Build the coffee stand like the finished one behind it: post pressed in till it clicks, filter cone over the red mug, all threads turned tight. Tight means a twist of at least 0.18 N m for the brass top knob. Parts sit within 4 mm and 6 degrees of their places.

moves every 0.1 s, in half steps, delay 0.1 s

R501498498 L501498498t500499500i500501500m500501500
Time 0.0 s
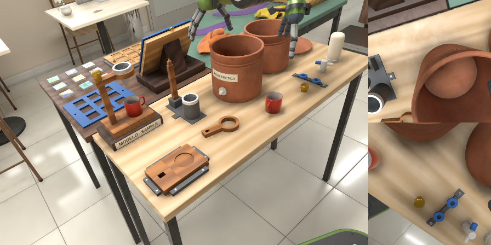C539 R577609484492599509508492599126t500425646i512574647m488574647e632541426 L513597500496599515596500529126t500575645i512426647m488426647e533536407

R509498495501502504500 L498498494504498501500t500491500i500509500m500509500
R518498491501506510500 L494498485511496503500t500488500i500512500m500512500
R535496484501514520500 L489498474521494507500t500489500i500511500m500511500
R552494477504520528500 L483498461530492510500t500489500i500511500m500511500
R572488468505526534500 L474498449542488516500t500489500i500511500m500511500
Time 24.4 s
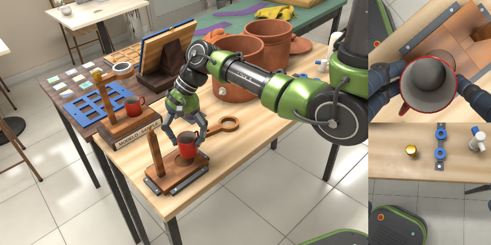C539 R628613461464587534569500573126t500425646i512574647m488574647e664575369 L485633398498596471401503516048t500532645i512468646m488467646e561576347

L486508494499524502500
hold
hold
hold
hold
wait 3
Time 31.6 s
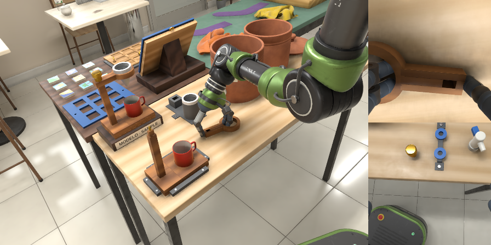C539 R628613461464587534569500573126t500425646i512574647m488574647e664575369 L507651431500600499410500457070t500543645i512456647m488456647e554575361

L482434486475496486500
L466422474466492482500
L448414460464492481500
L435410452466492482500
L426410448471494485500
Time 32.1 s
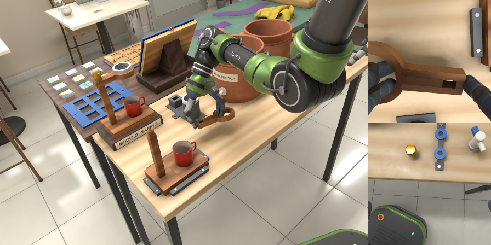C539 R628613461464587534569500573126t500425646i512574647m488574647e664575369 L501636426511597480412501453070t500543645i512456647m488456647e550574368

L423410446476494490500
L421408447484494494500
L424408448491494498500
L424408448499494502500
L426410443506492507500
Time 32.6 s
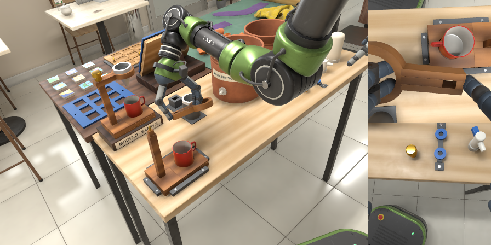C539 R628613461464587534569500573126t500425646i512574647m488574647e664575369 L484616414519593468414500449070t500543645i512456647m488456647e541572373

L431412436514490513500
L438420426523488516500
L452438418531486523500
L468460413536486525500
L485478423534488524500
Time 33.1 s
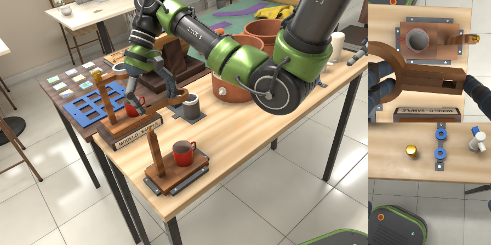C539 R628613461464587534569500573126t500425646i512574647m488574647e664575369 L469600400511598484419499442070t500543645i512456647m488456647e539572367

L494490439526490518500
L499496465515494510500
hold
hold
hold
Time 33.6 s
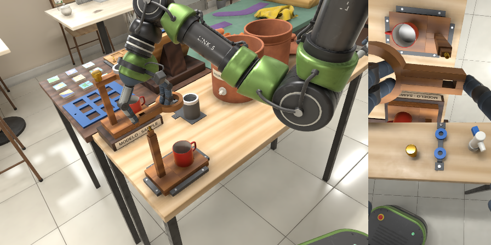C539 R628613461464587534569500573126t500425646i512574647m488574647e664575369 L467598390501600500422501437070t500543645i512456647m488456647e547575358

hold
L511500489501498502500
L518502481501494502500
L521502478
L519500478500494500500
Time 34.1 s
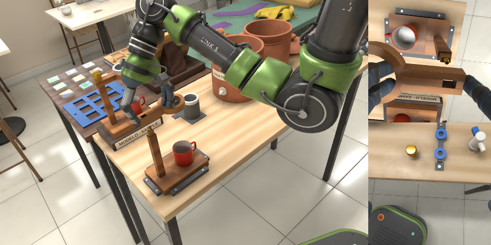C539 R628613461464587534569500573126t500425646i512574647m488574647e664575369 L469598389500600500423500436070t500543645i512456647m488456647e549575356

L515502486
L508502492
L503508497
L501514498
L501522498
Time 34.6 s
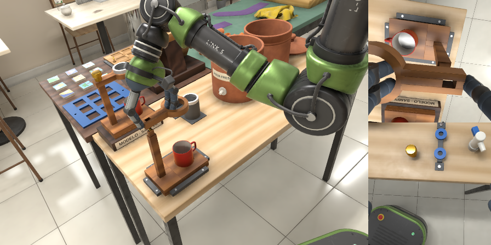C539 R628613461464587534569500573126t500425646i512574647m488574647e664575369 L471599387500600500425500434070t500543645i512456647m488456647e551575355

L501526498
L501528498
L501528498
L501524498
L501520498
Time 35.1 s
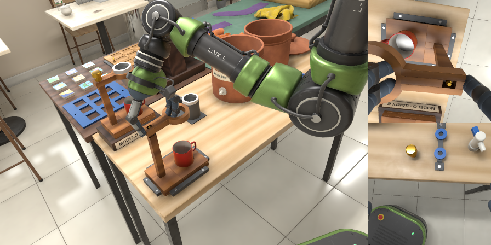C539 R628613461464587534569500573126t500425646i512574647m488574647e664575369 L471606386500600500425500434070t500543645i512456647m488456647e553576354

hold
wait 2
Lt500487499i500511499m500511499
L502498499500498500500t500496500i500504500m500504500
Lt500501500i500499500m500499500
L502494499t500502500i500498500m500498500
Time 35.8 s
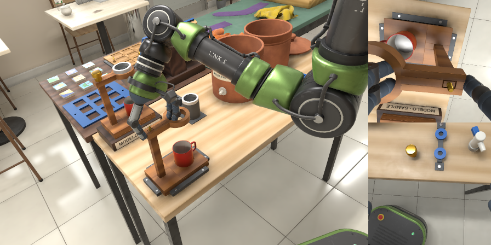C539 R628613461464587534569500573126t500425646i512574647m488574647e664575369 L471608386500600500425500434071t500544645i512456647m488456647e554576353

L501476498t500503500i500497500m500497500
L503456497t500504500i500496500m500496500
L508438498503502495500t500508500i500492500m500492500
L518434497505502488500t500495500i500504500m500504500
L532448497506502484500t500487500i500511500m500512500
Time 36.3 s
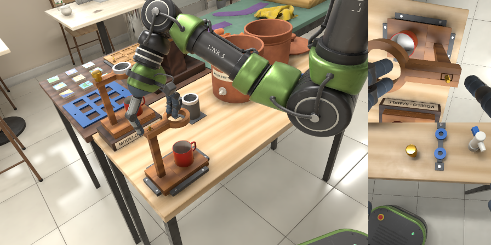C539 R628613461464587534569500573126t500425646i512574647m488574647e664575369 L471601386501600500425501434082t500549645i512451647m488450647e552575354

L547472497508500483500t500487500i500511500m500512500
L564502499508498483500t500488500i500512500m500512500
L579528501507496481500t500495500i500512500m500511500
L593552506507494481500t500495500i500505500m500505500
L598568510507490481500t500496500i500505500m500505500
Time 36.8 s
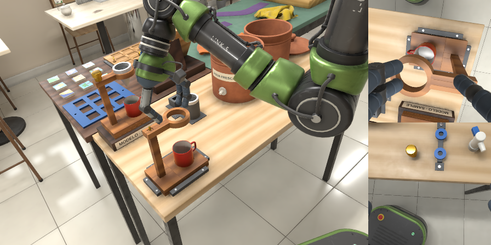C539 R628613461464587534569500573126t500425646i512574647m488574647e664575369 L482597387513599505426513434053t500535645i512465647m488465647e554576353

L602578516506486484500t500495499i500503499m500503499
L603584519506482484500t500498500i500503500m500503500
L602586526506480486500t500494499i500505499m500505499
L602586530506476486500t500501500i500501500m500501500
L599584537507472488500
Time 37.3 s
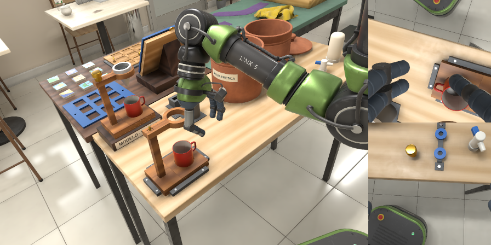C539 R628613461464587534569500573126t500425646i512574647m488574647e664575369 L505614391524596512436525427042t500530645i512470646m488470646e567575343

L598580541507466488500t500503501
L599576550507460488500
L597570558507454488500
L596562569508448490500i500499500
L592554576506442490500
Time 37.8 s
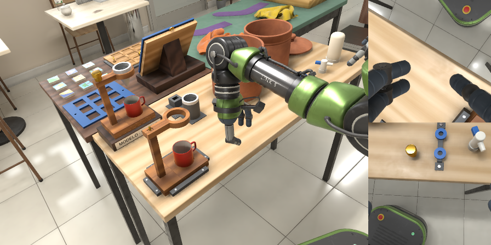C539 R628613461464587534569500573126t500425646i512574647m488574647e664575369 L527632401528593523460533415043t500531646i512471646m488471646e570574334

L585540584504438493500
L578528588504434493500
L573514592504432493500
L567504594502428493500
L564494597500426494500
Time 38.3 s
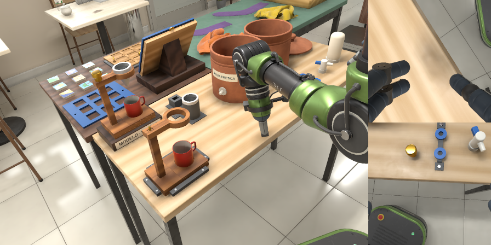C539 R628613461464587534569500573126t500425646i512574647m488574647e664575369 L545641420518591537504537407044t500531646i512470646m488471646e564574335

L560486598500424492500
L558478598498420492500
L558474598497418490500
L558470598495418489500
L559468594495416489500
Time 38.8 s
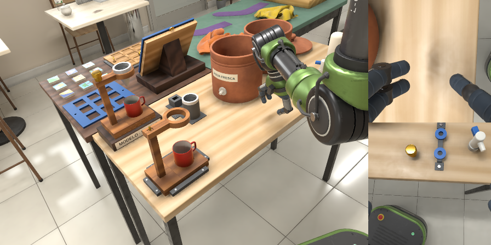C539 R628613461464587534569500573126t500425646i512574647m488574647e664575369 L558639441498592540557534425044t500531646i512470646m488471646e558576346

L560470589494416487500
L565474584496416485500
L567480577495418481500
L573486571496418478500
L578494566498418478500
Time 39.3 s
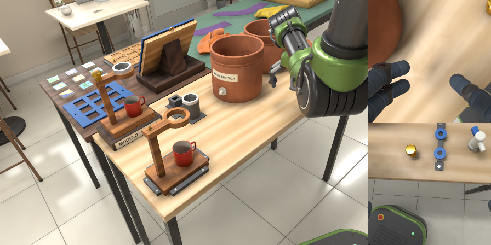C539 R628613461464587534569500573126t500425646i512574647m488574647e664575369 L571633460485594529593524473044t500531646i512470646m488471646e559575362

L585502560499420475500
L587510551501424475500
L584516543503430474500
L571516532505442480500
L554514523504458484500
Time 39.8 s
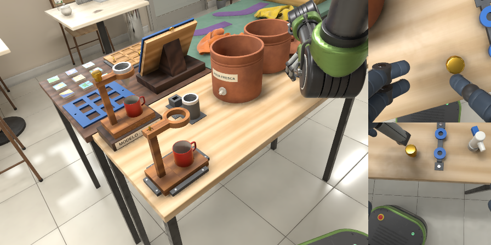C539 R628613461464587534569500573126t500425646i512574647m488574647e664575369 L589634473487597519595507530044t500531646i512470646m488471646e562573373

L530508510504476491500
L513504503
hold
hold
hold
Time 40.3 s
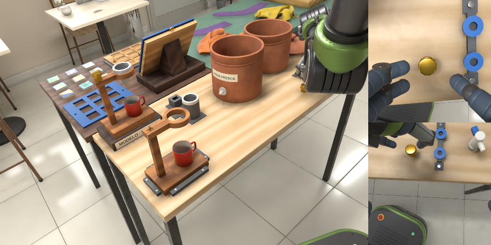C539 R628613461464587534569500573126t500425646i512574647m488574647e664575369 L597636476490598518588500548044t500531646i512470646m488471646e564572375

hold
hold
L496498499
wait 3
L498500499495500497500t500496500i500504500m500503500
L498504501488500495500t500496499i500502500m500502500
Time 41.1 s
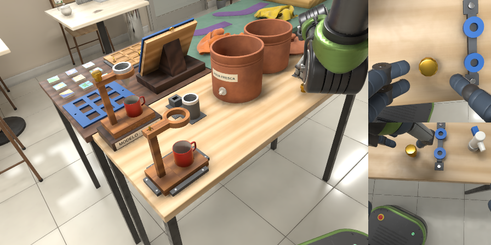C539 R628613461464587534569500573126t500425646i512574647m488574647e664575369 L596636476490598518588500548044t500531646i512470646m488471646e564572374

L497510505481500491500t500497500i500503500m500502500
L496518507478500487500t500497499i500502500m500502500
L496528507478500487500t500493498i500505499m500505499
L497536505483500490500t500498500i500501500m500501500
L499540502488500493500t500502501
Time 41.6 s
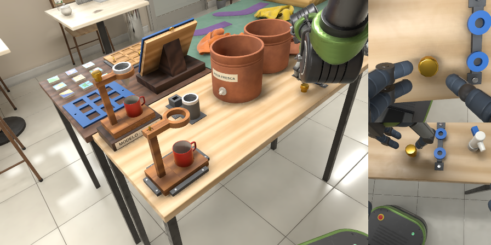C539 R628613461464587534569500573126t500425646i512574647m488574647e664575369 L596640477497600505588500548034t500525645i512474646m488474646e565570382

L499538498
L498534499
L498528499
L499518498
hold
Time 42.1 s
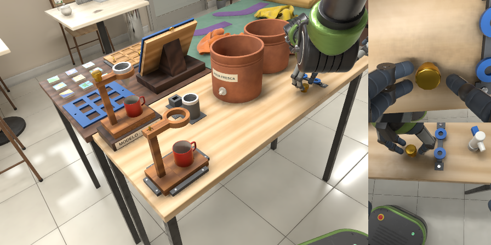C539 R628613461464587534569500573126t500425646i512574647m488574647e664575369 L596648478500600500588500548036t500527645i512474646m488474646e565568388

hold
Lt500496500i500503500m500503500
Lt500489500i500511500m500511500
Lt500497499i500502500m500502500
Lt500498500i500502500m500501500
